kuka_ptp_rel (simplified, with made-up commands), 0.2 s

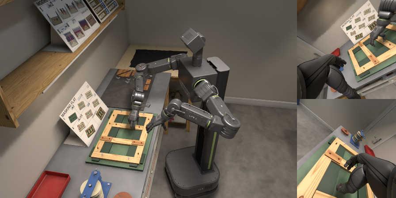R joints 77 18 -92 95 58 -51 32, 507 83 111, 1 0 -100, 61 80 1, 48, tips 13 9 105, 20 69 105, 5 70 106, -8 34 55, -18 33 50. L joints 136 93 -120 129 84 -69 24, 421 331 284, 0 0 -100, -96 26 0, 81, tips 13 10 103, 18 -89 104, 3 -90 105, -11 -90 102, -24 -88 86. Torso joints 781. Base. Camera 677 1287 1243, -18 -78 -60, -97 24 -3

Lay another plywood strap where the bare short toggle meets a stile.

R: PTP_REL {A1 -1.03, A2 7.89, A3 0.64, A4 7.47, A5 -4.43, A6 -2.54, A7 6.22}
L: PTP_REL {A1 -0.01, A2 0.04, A3 0.00, A4 -0.03, A5 0.02, A6 0.01, A7 -0.07}
